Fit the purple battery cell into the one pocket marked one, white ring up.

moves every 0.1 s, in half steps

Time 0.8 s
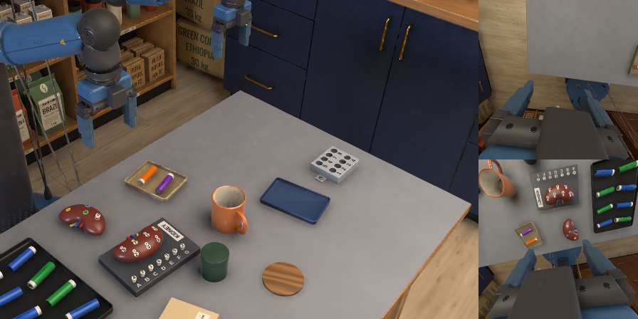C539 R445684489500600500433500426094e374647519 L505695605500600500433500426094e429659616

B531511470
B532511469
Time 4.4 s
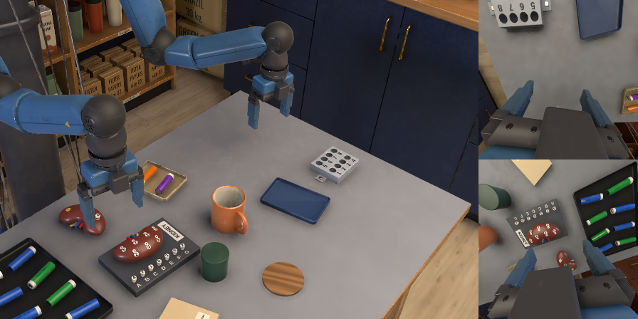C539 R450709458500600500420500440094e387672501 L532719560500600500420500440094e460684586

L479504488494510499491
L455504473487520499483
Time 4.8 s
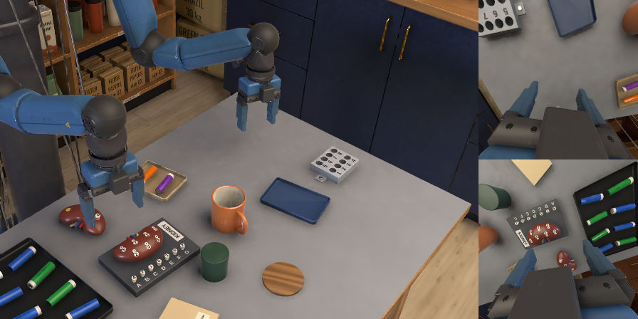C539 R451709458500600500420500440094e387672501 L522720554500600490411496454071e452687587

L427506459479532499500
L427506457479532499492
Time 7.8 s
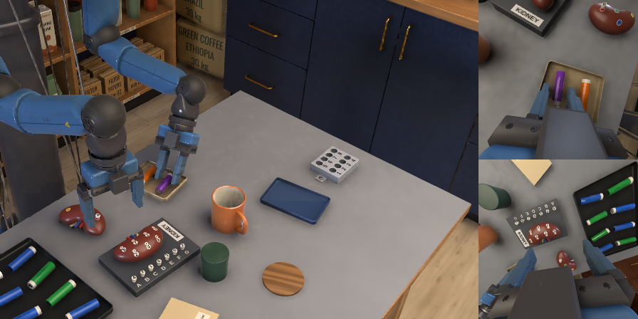C539 R450709458500600500420500440094e387672501 L469744524478582447408500538035e419690604

hold
hold
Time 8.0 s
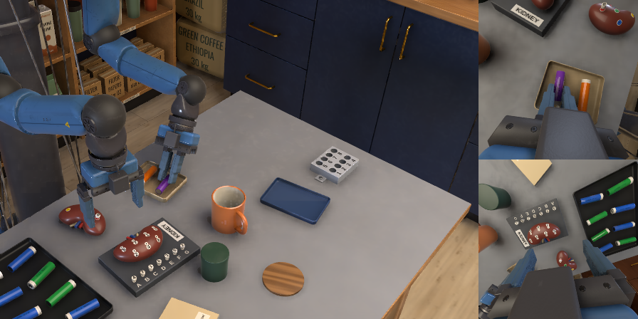C539 R450709458500600500420500440094e387672501 L469744524478582447408500538018e419690604

hold
hold
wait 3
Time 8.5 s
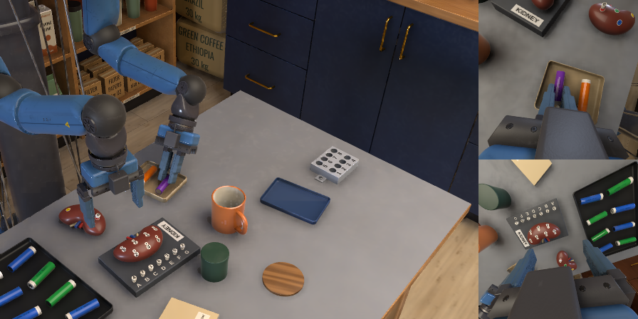C539 R450709458500600500420500440094e387672501 L469744524478582447408500538017e419690604

L500468500
L502436502
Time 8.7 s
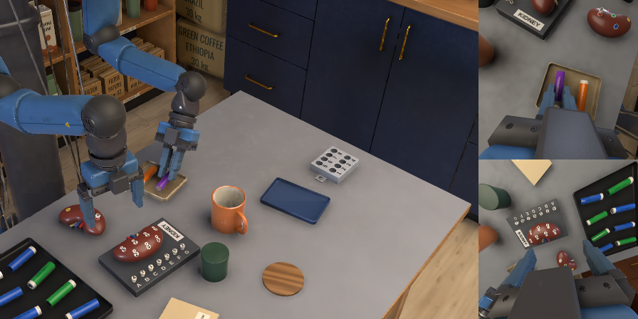C539 R450709458500600500420500440094e387673501 L469739524478582447408500538017e419690604

L517424504
L532432505
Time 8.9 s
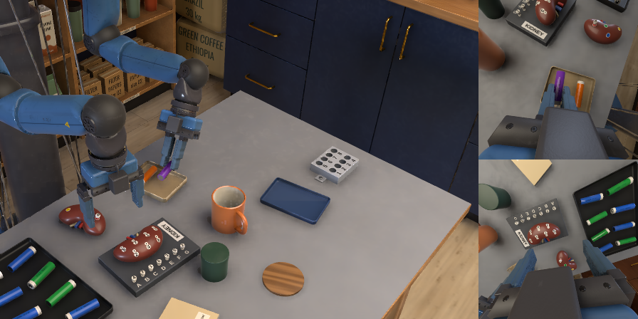C539 R450709458500600500420500440094e387672501 L470733524478582447408500538017e419690603

L525458503
L510486500
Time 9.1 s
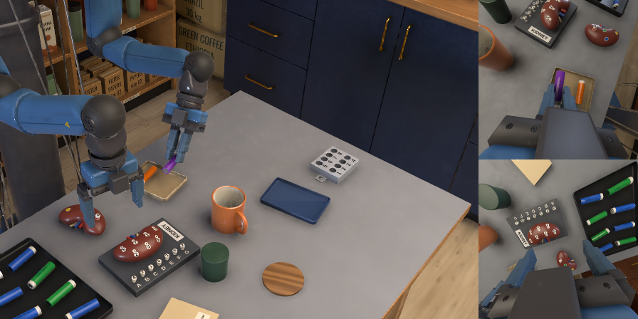C539 R450709458500600500420500440094e387672501 L474728525478582447408500538017e421690602

hold
hold
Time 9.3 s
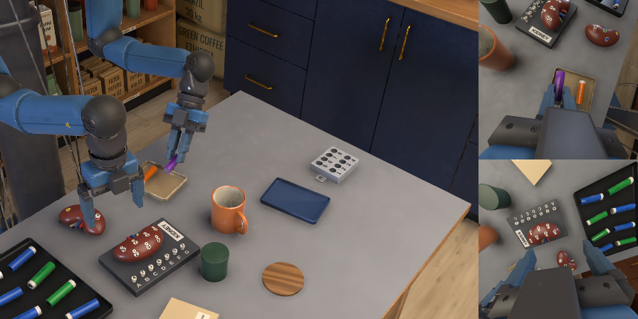C539 R451709458500600500420500440094e387672501 L474728525478582447408500538017e422690601

hold
hold
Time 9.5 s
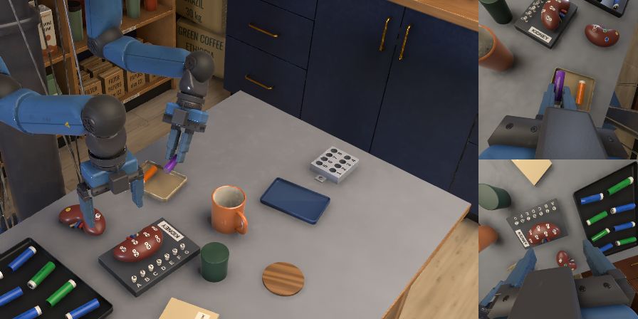C539 R450709458500600500420500440094e387672501 L474728525478582447408500538017e422690601

L519500504506504492500
L541500507513508487500
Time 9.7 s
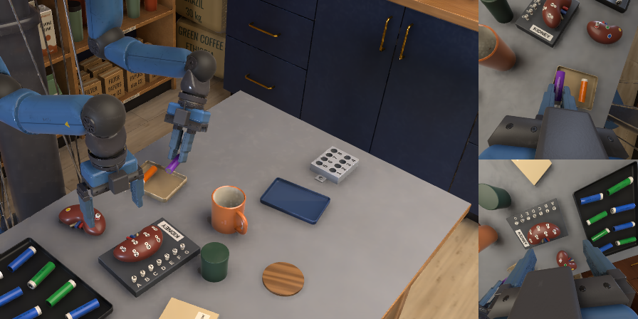C539 R450709458500600500420500440094e387672501 L477728525480584450409502540017e423690601

L558500510518512481500
L568500511521514477500
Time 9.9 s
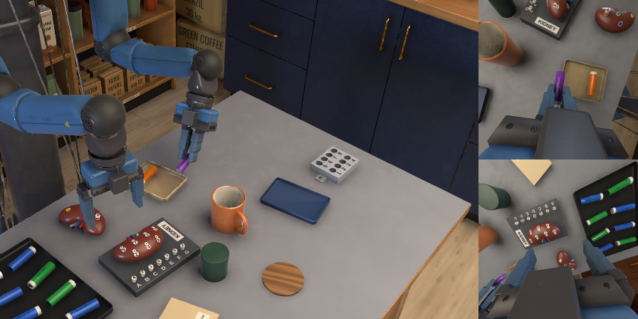C539 R450709458500600500420500440094e387672501 L483728526484589457411506545017e427690598

L574498512523514474500
L574496512522514472500
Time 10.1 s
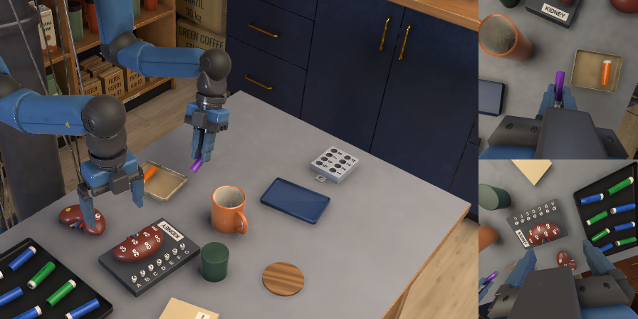C539 R450709458500600500420500440094e387673501 L492728528491594466414510551017e432690594

L573496514522514472500
L573496514523514474500
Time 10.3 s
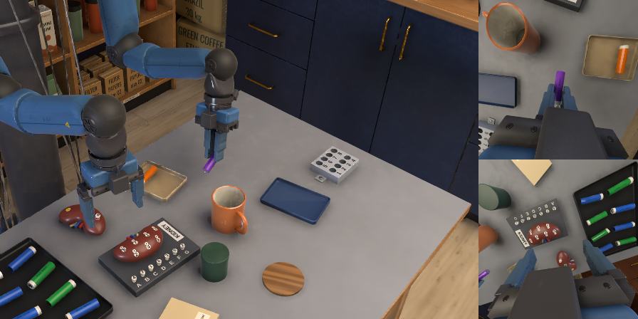C539 R450709458500600500420500440094e387673501 L500728529499597474419514556017e436690591

L574494512523514474500
L574492512523514474500
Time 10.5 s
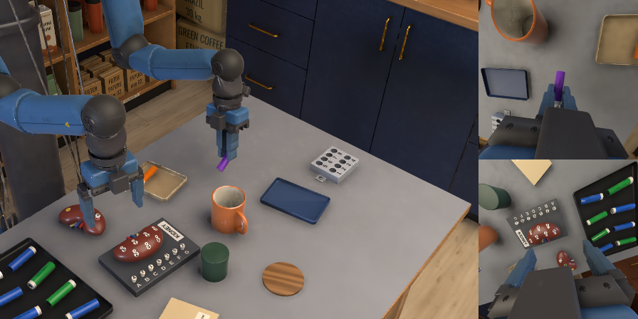C539 R450709458500600500420500440094e387673501 L506727530505598481422516561017e441689588

L575492514523514474500
L574492512522514472500
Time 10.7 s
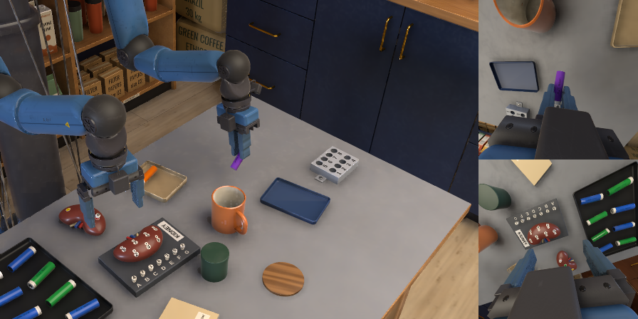C539 R450709458500600500420500440094e387673501 L516726532515598491428518567017e444688585

L576490511522516472500
L574490512523516474500
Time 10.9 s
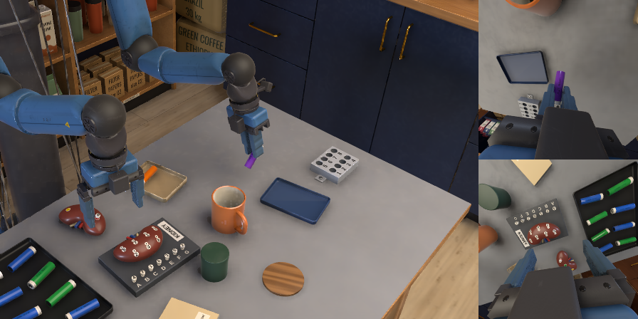C539 R450709458500600500420500440094e387673501 L525725533525597498435518573017e447687582

L576490511523514474500
L576490511522514472500
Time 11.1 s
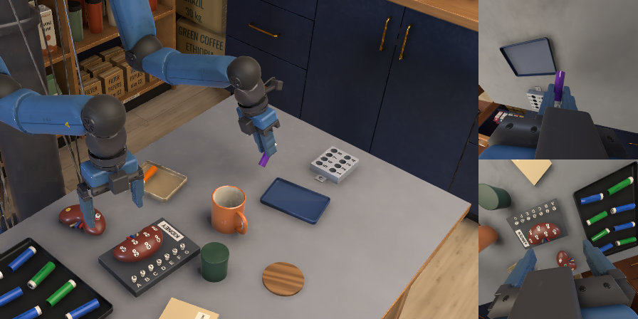C539 R450709458500600500420500440094e387673501 L531725534531595503439518577017e451686580

L576490511522514472500
L574490512522514472500
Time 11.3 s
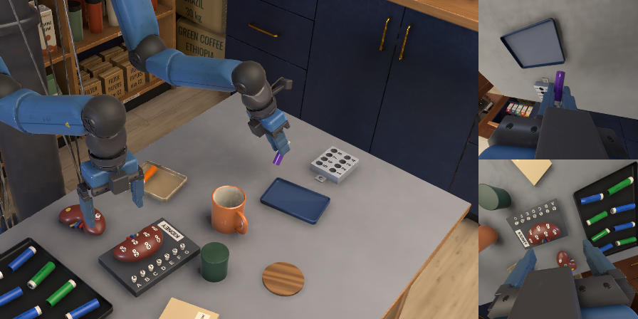C539 R450709458500600500420500440094e387673501 L542724536543589511446516583017e453685578

L574490510522514472500
L574492510522516472500
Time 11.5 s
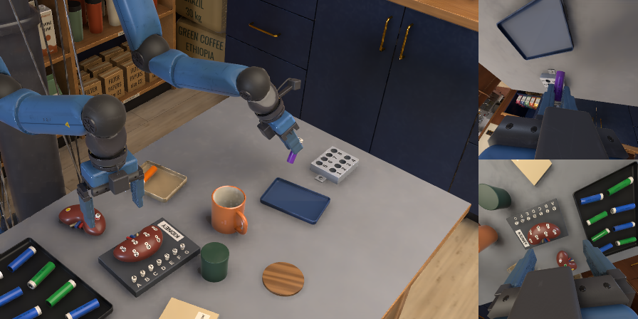C539 R450709458500600500420500440094e387673501 L550723537553583516453513587017e455684576

L576492510523516474500
L576494510523514474500
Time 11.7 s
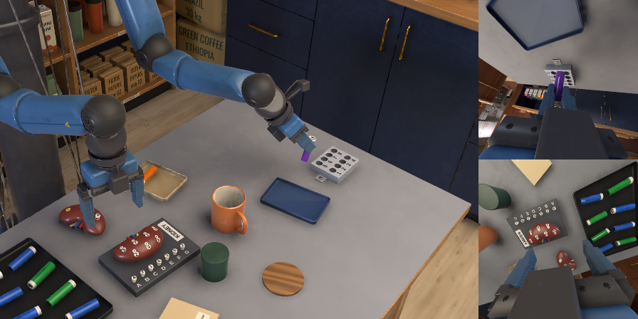C539 R450709458500600500420500440094e387673501 L558722538561577520459509591017e458683575

L576498510522514472500
L572504508521516473500
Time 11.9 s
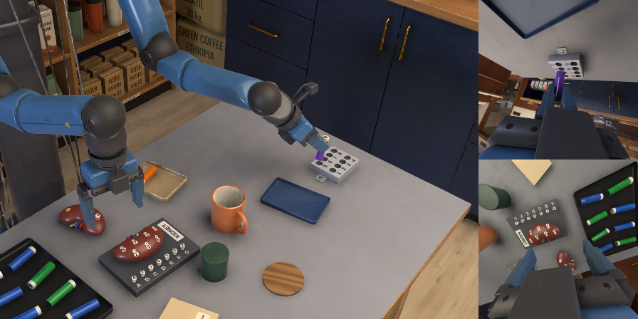C539 R450709458500600500420500440094e387673501 L567722539570568523465505593017e460681573

L557510506519514477500
L540518505516510480500
